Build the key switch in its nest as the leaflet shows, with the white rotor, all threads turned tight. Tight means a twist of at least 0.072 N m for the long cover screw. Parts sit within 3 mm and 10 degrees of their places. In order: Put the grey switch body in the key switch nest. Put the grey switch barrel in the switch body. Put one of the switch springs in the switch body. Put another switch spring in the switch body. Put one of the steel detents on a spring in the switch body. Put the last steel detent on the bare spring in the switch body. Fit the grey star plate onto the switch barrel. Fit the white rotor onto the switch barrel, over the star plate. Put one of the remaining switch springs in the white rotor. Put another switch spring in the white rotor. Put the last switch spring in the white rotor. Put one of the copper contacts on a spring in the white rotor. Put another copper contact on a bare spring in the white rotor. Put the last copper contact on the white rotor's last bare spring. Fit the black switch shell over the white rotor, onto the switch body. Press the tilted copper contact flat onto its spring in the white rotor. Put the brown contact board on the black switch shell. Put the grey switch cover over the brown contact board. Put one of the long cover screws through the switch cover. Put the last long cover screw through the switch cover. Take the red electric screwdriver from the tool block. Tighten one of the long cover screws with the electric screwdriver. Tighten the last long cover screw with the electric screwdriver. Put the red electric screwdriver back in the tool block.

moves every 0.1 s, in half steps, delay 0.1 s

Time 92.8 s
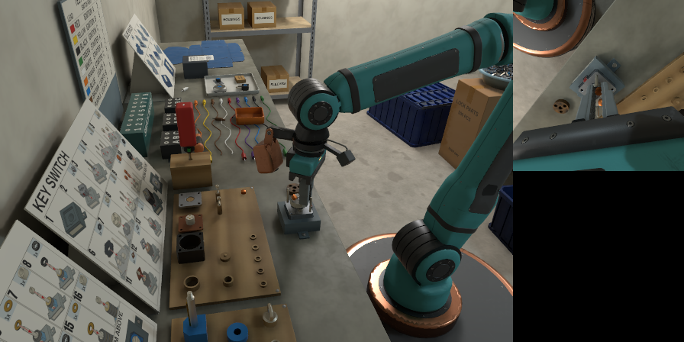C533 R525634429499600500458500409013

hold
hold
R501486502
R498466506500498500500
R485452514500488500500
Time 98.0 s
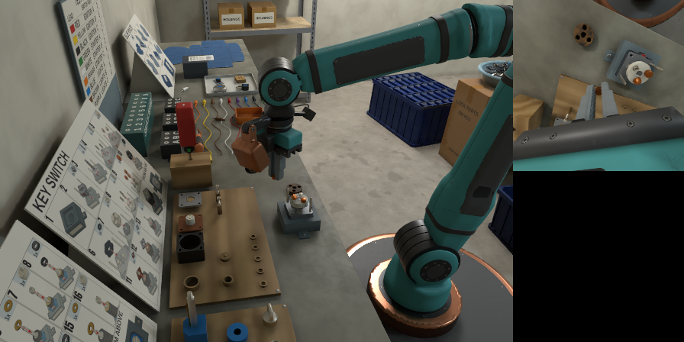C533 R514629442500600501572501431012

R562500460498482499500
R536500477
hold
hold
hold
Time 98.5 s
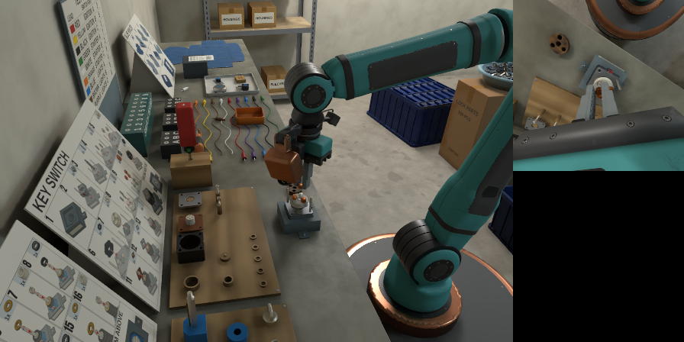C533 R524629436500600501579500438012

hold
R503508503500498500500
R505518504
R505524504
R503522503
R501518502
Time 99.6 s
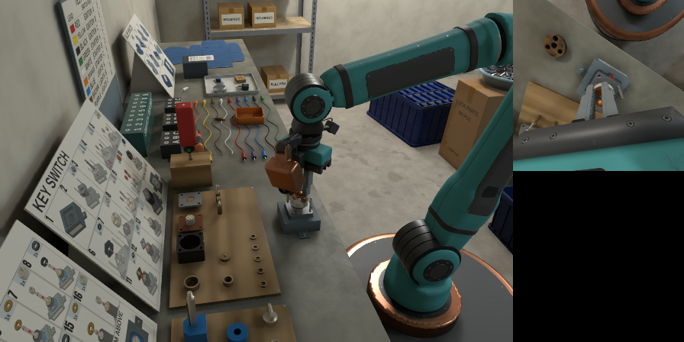C533 R524634436500600501579500439012

hold
R502500501500498500540
R502500501500498500540
R502498501500500500540
R500498500499500502529
hold
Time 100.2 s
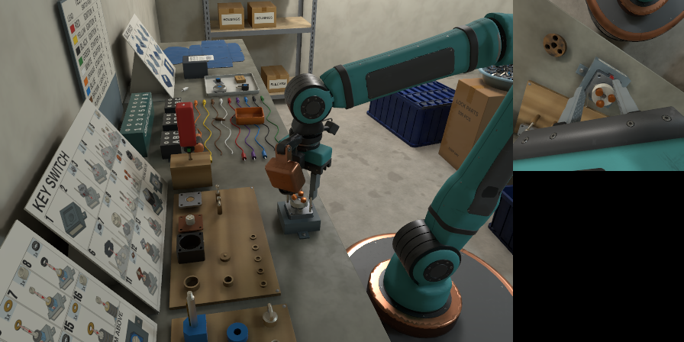C533 R524634436500600501579500439064

R502498501
R502484501500500500500
R500460500
R479446487499508502500
R441448468496522507500
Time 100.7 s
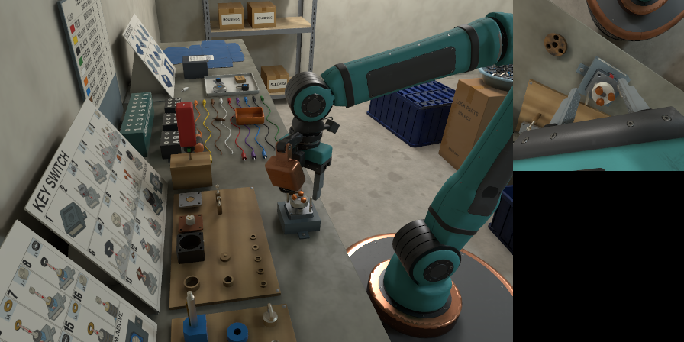C533 R524631436500600500579501439066

R405464448493534510500
R381480437492542512500
R374490433492544514500
R371494430492546514500
R371496430491546516500
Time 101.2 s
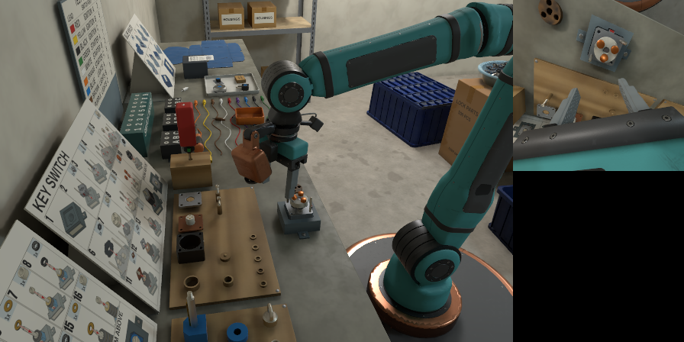C533 R504625425492600497562503422066

R373498430491546516500
R374500433491546516500
R376502433491544516500
R383514438492542514500
R392530442492538514500
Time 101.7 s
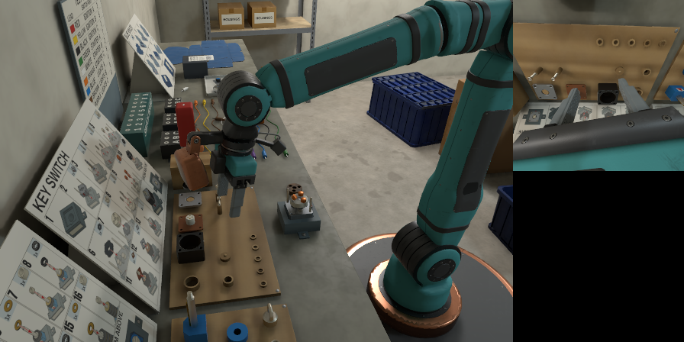C533 R480625413482598496536503407066

R413546455492530512500
R440558469495520509500
R469552484496512505500
R488534492
hold
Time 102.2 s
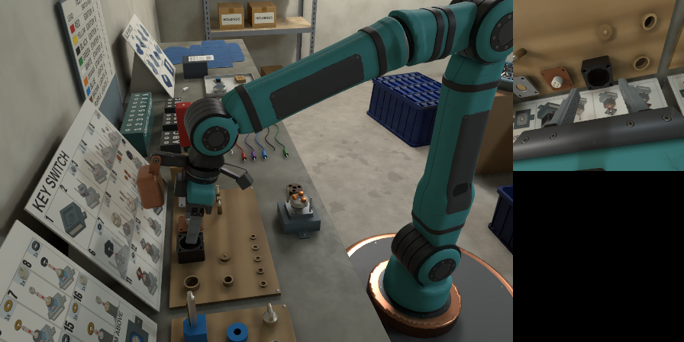C533 R463635404475597496516500401066

hold
R502500501
hold
hold
hold
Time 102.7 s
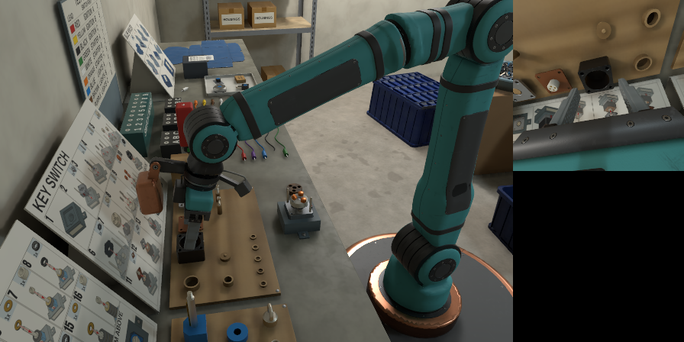C533 R463637403475597496516500401066

R502516501500500500503
R502536501
R501546502500502500500
R501540502
R502522501
hold
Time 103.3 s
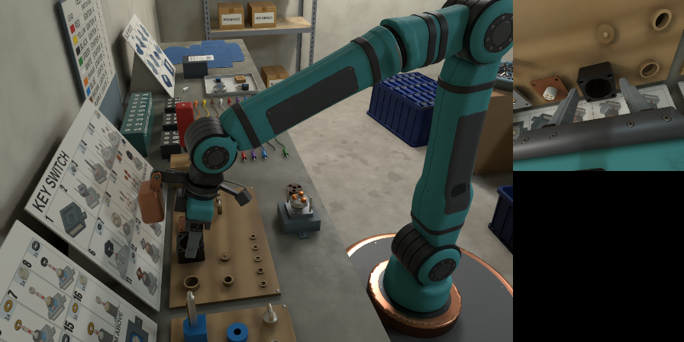C533 R462643404475597496515500401069

hold
R502498501
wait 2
R502498501500500500460
R502498501500500500460
R502498501502500501460
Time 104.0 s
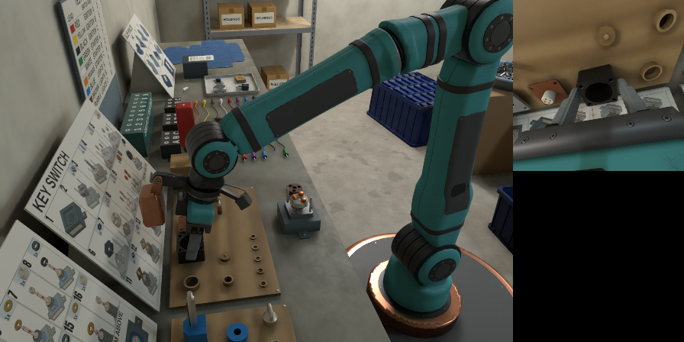C533 R463644404475597496515500401055

R502498501502500501490
R502486501499500502490
R502462501499500502490
R511430505
R526402510
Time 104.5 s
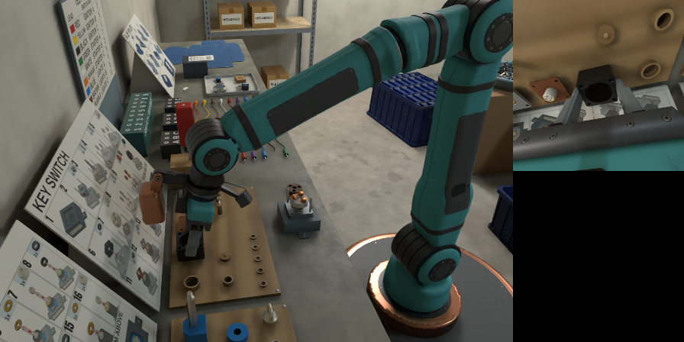C533 R463640404474596496515500401055

R550394521
R576404533
R599432547
R615460554
R622482558501500498500
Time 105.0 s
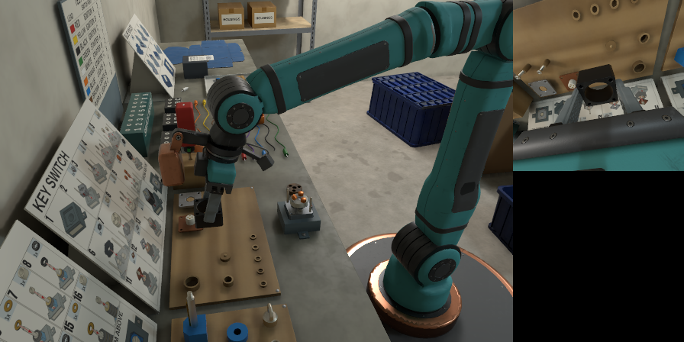C533 R478623411473596496515500401055

R626492559
R626496561501498498500
R628498560
R626498559
R626498559
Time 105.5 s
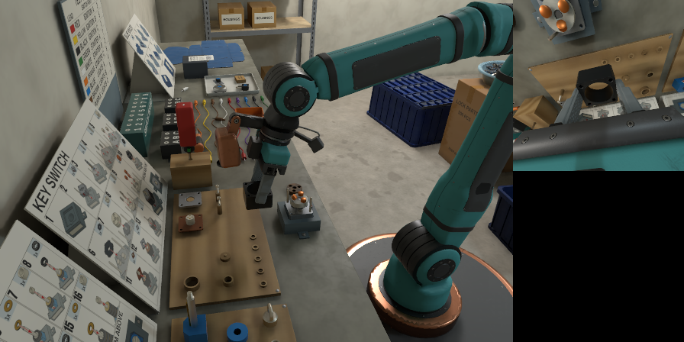C533 R503623423474596496516500401055

R615498554
R601498547
R571498534
R542498521
R516498509
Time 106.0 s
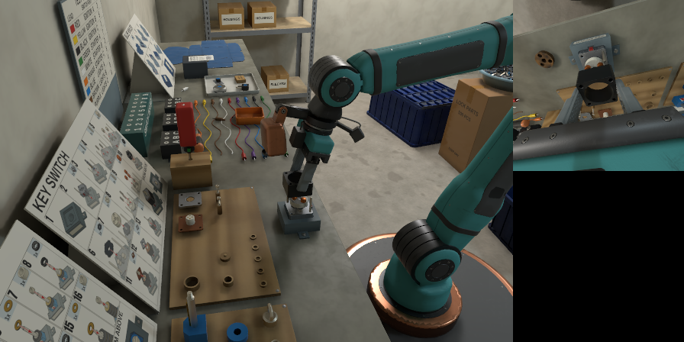C533 R522622432474596496516500401055

hold
hold
hold
R501508498
R501520498499500498500
R501530498
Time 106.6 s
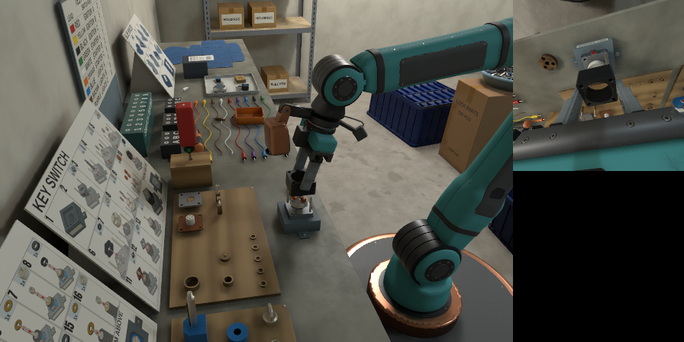C533 R522623432474597496516500401055

R500536500
R500540500
R502546501
R502544501
R502538501
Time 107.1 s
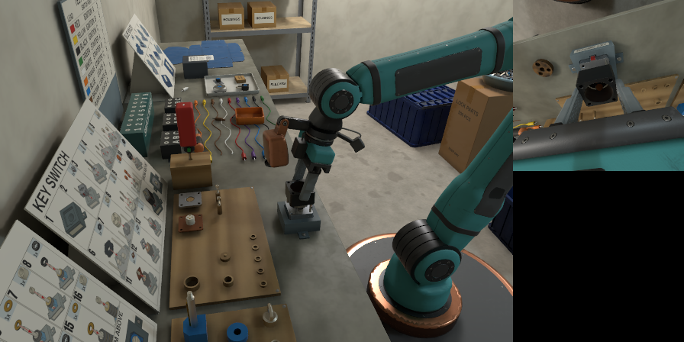C533 R522630432475597496516500401055

R502522501
R502512501
hold
hold
R502500501500500500510
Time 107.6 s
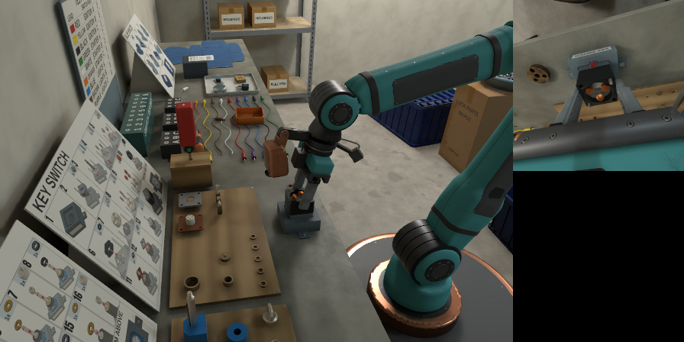C533 R522636432475597496516500401055

R502500501500500500507
hold
hold
R500494500
R500474500
R494454500
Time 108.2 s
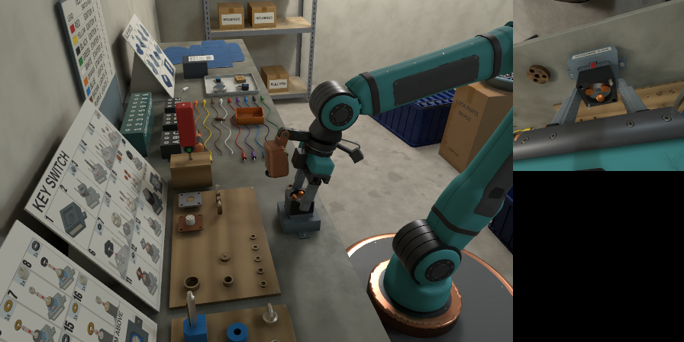C533 R522636432475597496516500401062

R463442497
R426448495
R390464490
R372480488
R366492489
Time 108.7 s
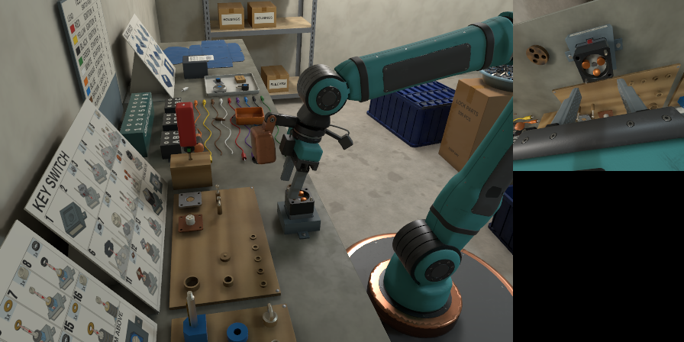C533 R510626430475597496516500401062

R364496488
R366498489
R366498489
R369502490
R374508489
